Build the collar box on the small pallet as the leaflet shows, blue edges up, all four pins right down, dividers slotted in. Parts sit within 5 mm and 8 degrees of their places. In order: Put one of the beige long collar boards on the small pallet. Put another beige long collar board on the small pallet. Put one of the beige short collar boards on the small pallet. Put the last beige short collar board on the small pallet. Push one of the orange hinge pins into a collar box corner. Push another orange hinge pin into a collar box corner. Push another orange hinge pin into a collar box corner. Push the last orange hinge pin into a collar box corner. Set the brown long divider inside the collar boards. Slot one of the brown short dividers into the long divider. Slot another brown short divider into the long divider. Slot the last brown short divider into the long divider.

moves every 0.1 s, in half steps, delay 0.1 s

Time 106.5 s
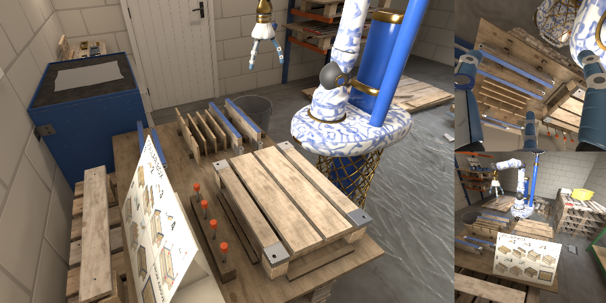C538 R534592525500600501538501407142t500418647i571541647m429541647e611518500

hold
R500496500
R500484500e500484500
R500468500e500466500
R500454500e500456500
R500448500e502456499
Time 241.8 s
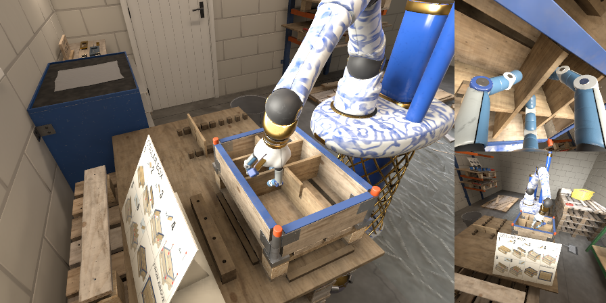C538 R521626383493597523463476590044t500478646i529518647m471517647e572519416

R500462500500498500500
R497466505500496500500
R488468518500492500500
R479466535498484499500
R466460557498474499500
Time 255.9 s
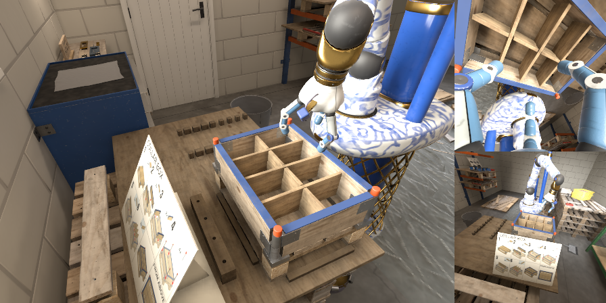C538 R544589379493597522464477591090t500447646i545527647m454526647e588502432

hold
hold
hold
hold
hold
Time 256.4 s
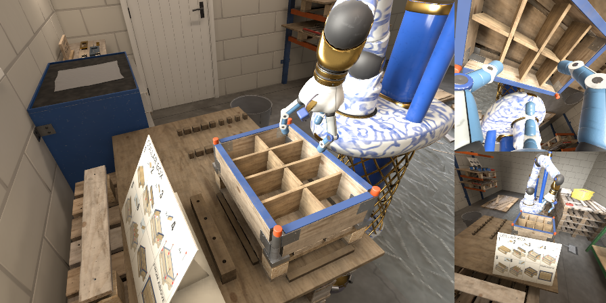C538 R544589379493597522464477591090t500447646i545527647m454526647e588502432

done
